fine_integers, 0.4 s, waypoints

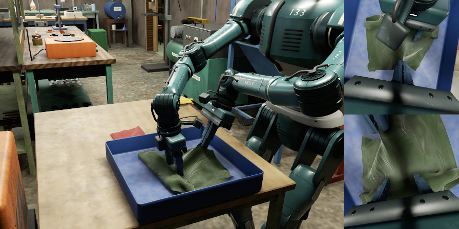R 504 30 19, -14 0 -99, 5 100 -1, 63. L 402 32 80, 41 -3 -91, -8 -100 0, 2. Base. Camera 891 757 518, -43 -83 -37, -89 45 2
50434,2989,1926,-830,-29952,69,6326,40226,3242,7953,30580,-1164,6539,213,0,0,0

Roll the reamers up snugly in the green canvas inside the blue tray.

50423,2963,1630,-838,-29954,100,6343,41645,3174,9854,30206,-1139,7856,312,2,-3,1
